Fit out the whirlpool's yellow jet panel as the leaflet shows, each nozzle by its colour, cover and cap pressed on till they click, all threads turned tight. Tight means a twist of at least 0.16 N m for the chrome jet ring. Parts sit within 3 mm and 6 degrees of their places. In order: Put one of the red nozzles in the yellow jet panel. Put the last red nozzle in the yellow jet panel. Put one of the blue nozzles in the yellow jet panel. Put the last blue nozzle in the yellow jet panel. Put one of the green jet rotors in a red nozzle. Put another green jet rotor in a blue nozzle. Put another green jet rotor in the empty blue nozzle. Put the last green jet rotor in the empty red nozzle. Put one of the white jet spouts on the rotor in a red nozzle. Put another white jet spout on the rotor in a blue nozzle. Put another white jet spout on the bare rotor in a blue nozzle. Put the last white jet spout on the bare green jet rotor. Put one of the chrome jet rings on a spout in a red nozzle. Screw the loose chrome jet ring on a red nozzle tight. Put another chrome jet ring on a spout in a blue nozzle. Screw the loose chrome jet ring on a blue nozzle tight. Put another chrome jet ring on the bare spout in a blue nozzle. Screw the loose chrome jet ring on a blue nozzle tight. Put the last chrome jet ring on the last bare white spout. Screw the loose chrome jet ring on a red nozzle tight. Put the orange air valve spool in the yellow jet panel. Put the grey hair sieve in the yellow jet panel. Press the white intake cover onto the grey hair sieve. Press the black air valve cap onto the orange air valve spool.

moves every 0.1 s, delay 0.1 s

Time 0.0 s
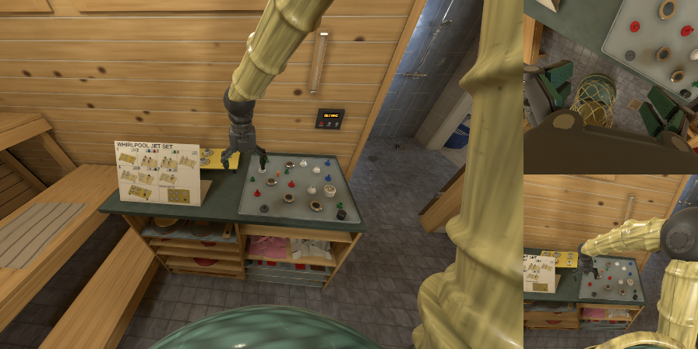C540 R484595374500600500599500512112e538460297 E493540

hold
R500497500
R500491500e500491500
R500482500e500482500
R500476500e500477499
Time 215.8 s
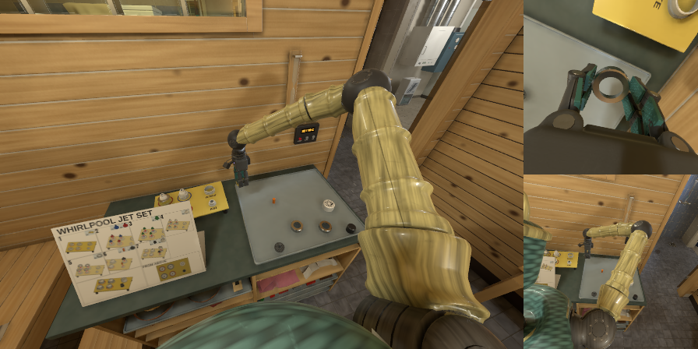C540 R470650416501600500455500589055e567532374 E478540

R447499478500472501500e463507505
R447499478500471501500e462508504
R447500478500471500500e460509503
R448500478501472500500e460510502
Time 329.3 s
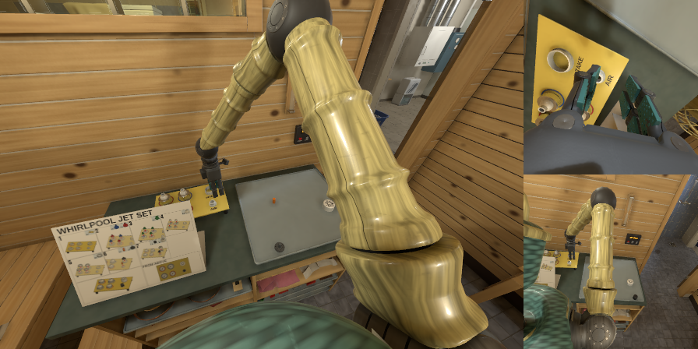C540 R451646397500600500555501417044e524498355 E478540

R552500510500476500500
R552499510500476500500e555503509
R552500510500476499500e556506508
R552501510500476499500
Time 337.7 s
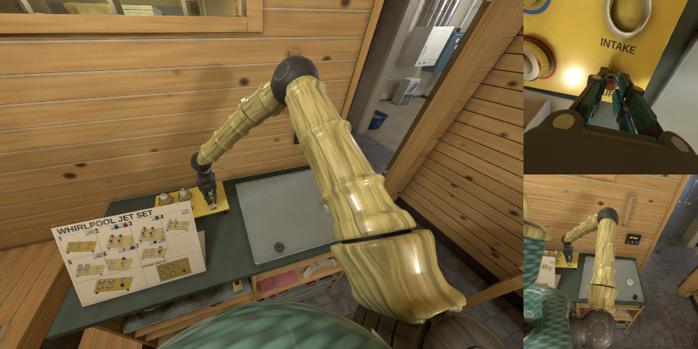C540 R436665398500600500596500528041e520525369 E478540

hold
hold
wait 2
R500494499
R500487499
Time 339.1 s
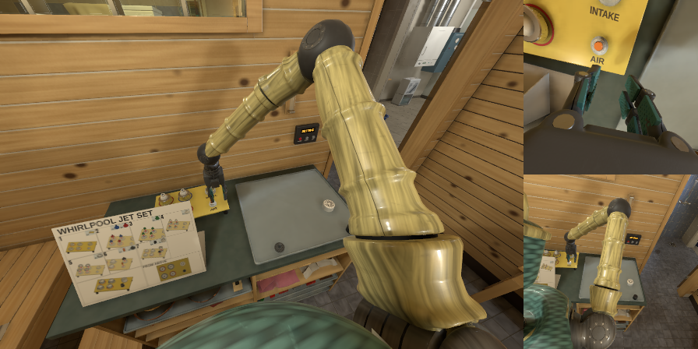C540 R451649389500600501596500528044e535508363 E478540

R544500471e527481489
R543500471e527482489
R544500472
R545500472
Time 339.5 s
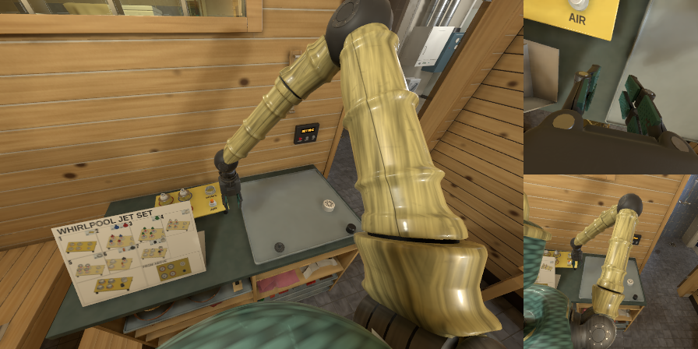C540 R469649377500600501596500528044e547499358 E478540

R545500471e524483486
R544500471e523485486
R543501472e521485485
R543501472e519485484
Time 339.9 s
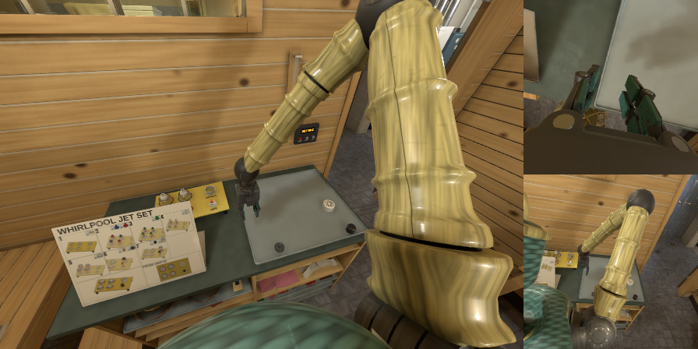C540 R489649365500600500596500528044e557491352 E478540

R543503472e516486485
R542507473e509488488
R537515476e496494495
R531523480e483500503
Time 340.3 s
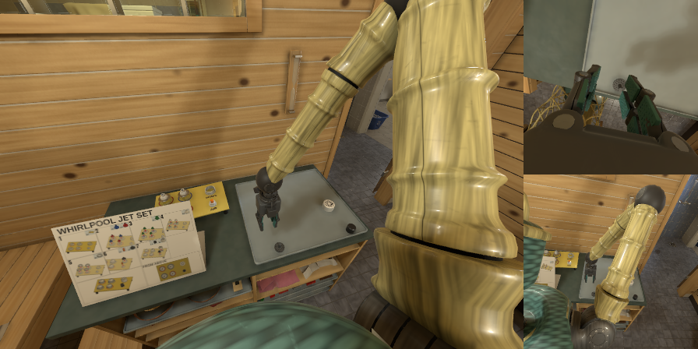C540 R509651352499600500596500528044e563485345 E478540

R523528485e476508511
R515529490e484517518
R509523494e497520518
R505516497e504517514
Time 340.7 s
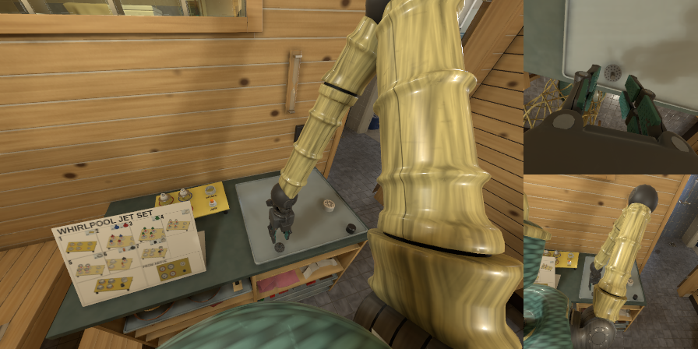C540 R519662346500600500596500528044e558491351 E478540

R501507499e504509507
Re502503503
Re500500500
R500500500
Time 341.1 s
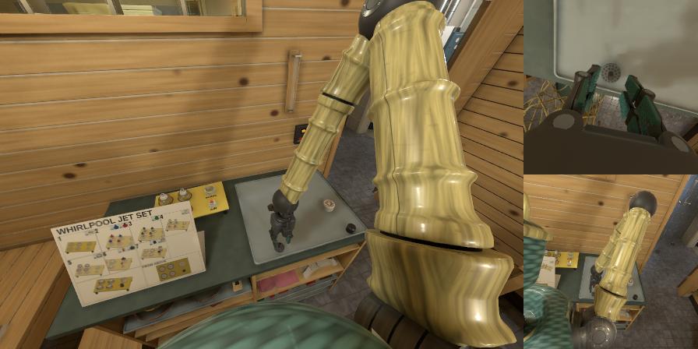C540 R519665345500600500596500528044e558493353 E478540

hold
R500502500
R500505499
R500511499
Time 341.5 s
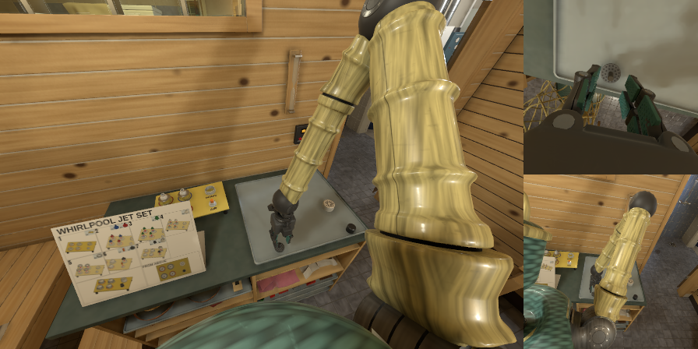C540 R519666345500600500596500528044e559495354 E478540

R501514500
R501515501
R500513501
R500510499
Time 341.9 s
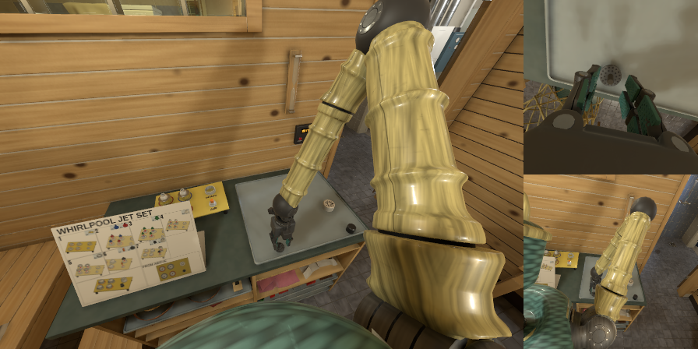C540 R519672345500600500596500528044e562502360 E478540

R499505499e503508505
R500502500e501503502
Re501501501
hold
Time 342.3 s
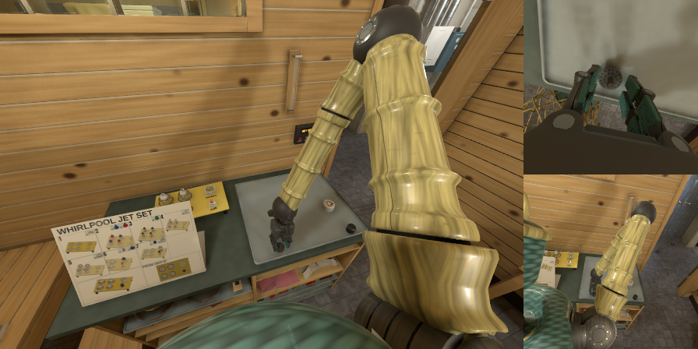C540 R520674345500600500596500528044e563505361 E478540

R499500499500500500460
R499500499500500500460
R500500500500500500460
R500499500500500500472
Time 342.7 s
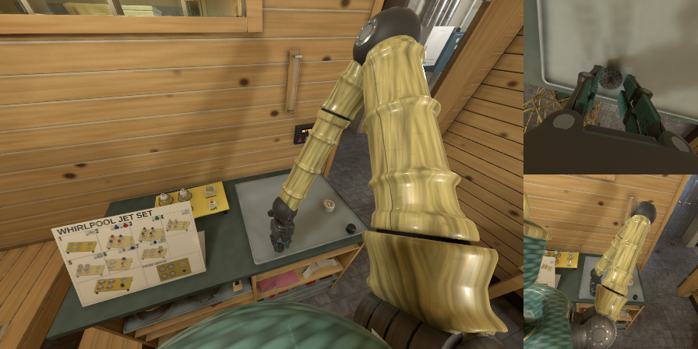C540 R519674345500600500596500528015e563505361 E478540

hold
hold
hold
hold
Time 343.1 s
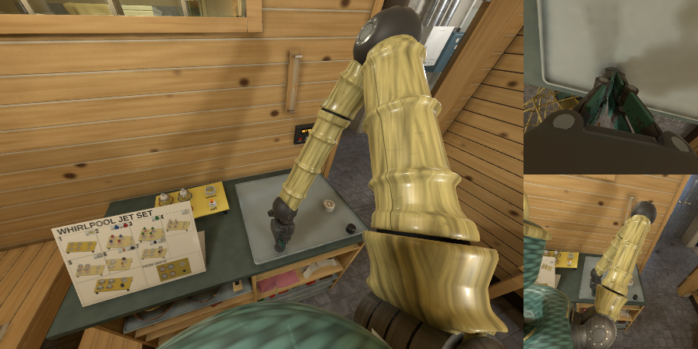C540 R519674345500600500596500528004e563505361 E478540

R500494500e497493495
R500487500e494483489
R498475500e485468478
R496465501e474455467
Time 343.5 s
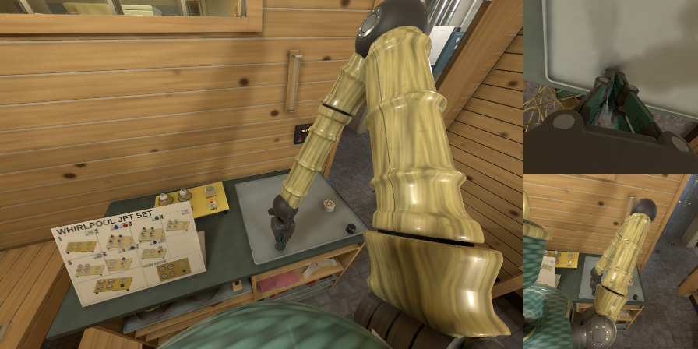C540 R519670345500600500596500528004e562501359 E478540

R493459504e479453462
R489459508e504464466
R483463514e527481478
R476469520e534496491
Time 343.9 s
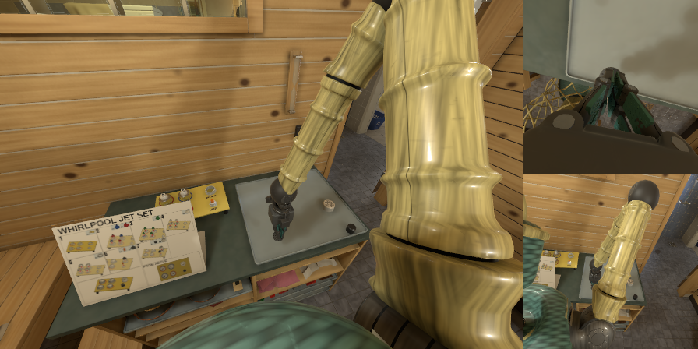C540 R516653348500600500596499528003e557483345 E478540

R468478527e522506503
R462487531e506512512
R458493534e494516517
R458497535e486517518
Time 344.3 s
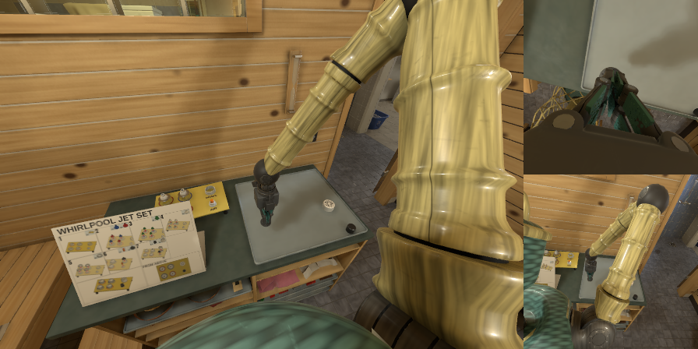C540 R499645362501600500596499528003e565486346 E478540

R459499535e482517518
R459499535e481518518
R458500534e479518517
R458500535e477519517
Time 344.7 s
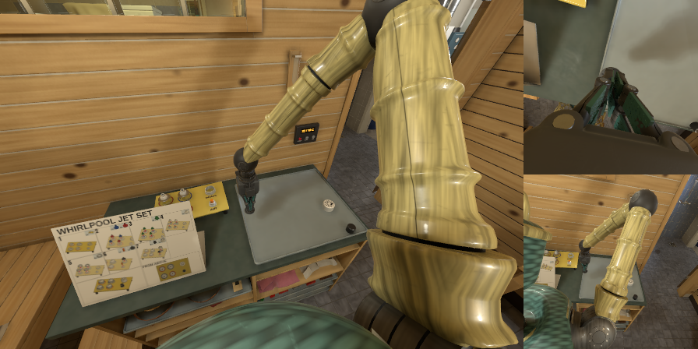C540 R481644377501600499596499528003e556494354 E478540

R458500535e476519516
R459500534e476519515
R459500534e475520514
R459499535e474521513
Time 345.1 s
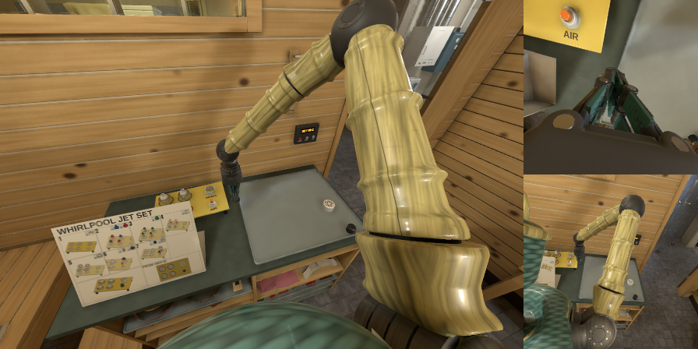C540 R463644391501600499596500528003e545503361 E478540

R459500535e473522512
R459500534e471523511
R459500534e470523510
R459501534e469525510
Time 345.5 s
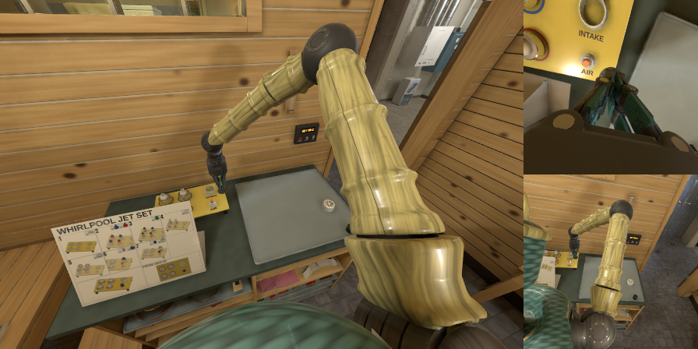C540 R446644406501600499596500528003e533513366 E478540

R461506532e469528509
R465513530e469530508
R472519524e473529507
R480523518e479526506
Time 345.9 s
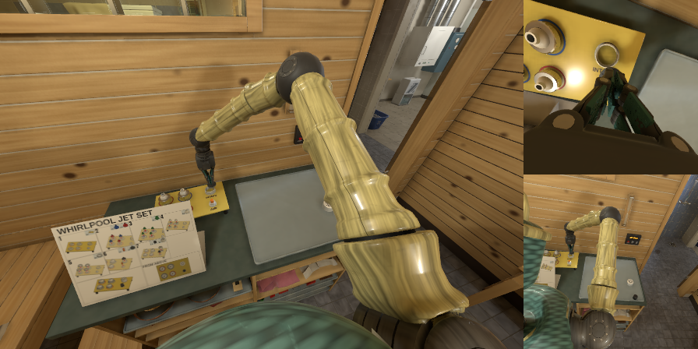C540 R431649419501600499596500528003e520526370 E478540

R489521510
R495516505
R499509502
R500504500
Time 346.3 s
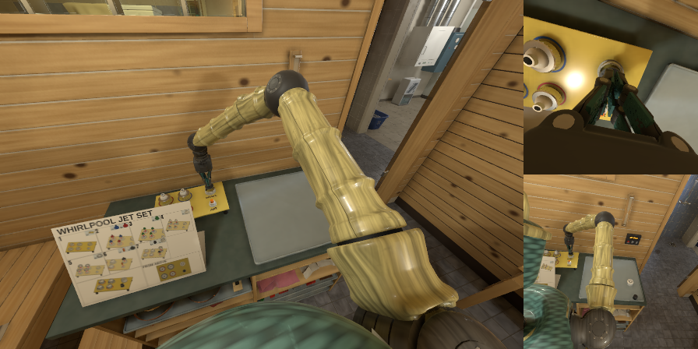C540 R427656422500600500596500528003e516533371 E478540

hold
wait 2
R500501500
R500503500
R500505499
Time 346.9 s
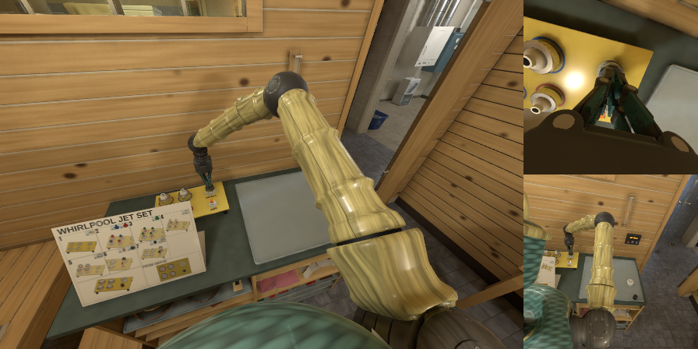C540 R427657422500600500596500528003e515533371 E478540

R500506499
R500508500
R500510500
R500511500
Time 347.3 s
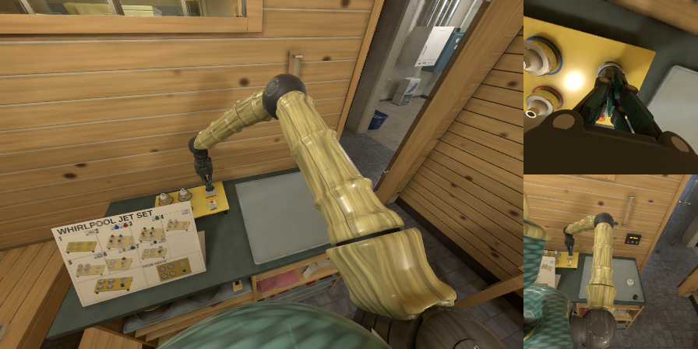C540 R427660422500600500596500528003e515535372 E478540

R500511500
R500509500
R500505500
R500503499
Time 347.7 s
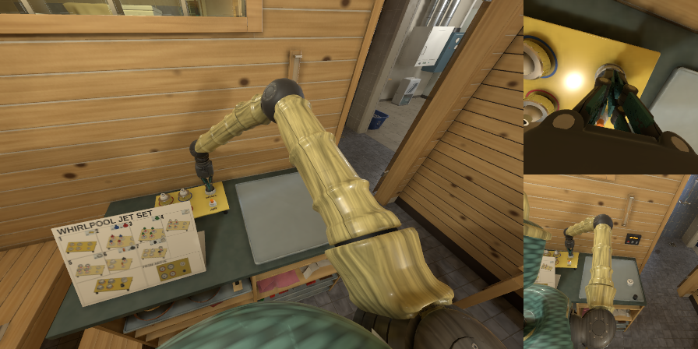C540 R427664422500600500596500528003e514537372 E478540

hold
hold
hold
R500501500500500500538
hold
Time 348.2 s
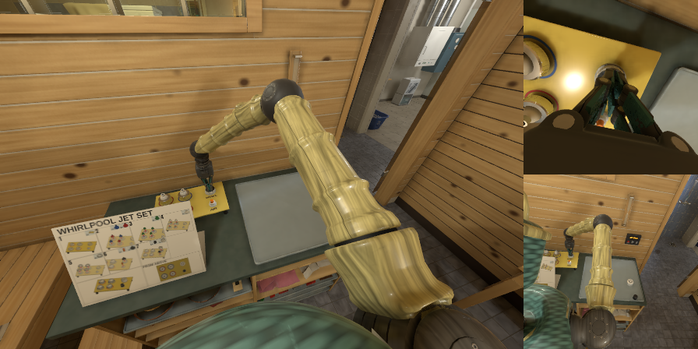C540 R427665422500600500596500528003e513537372 E478540

hold
hold
hold
hold
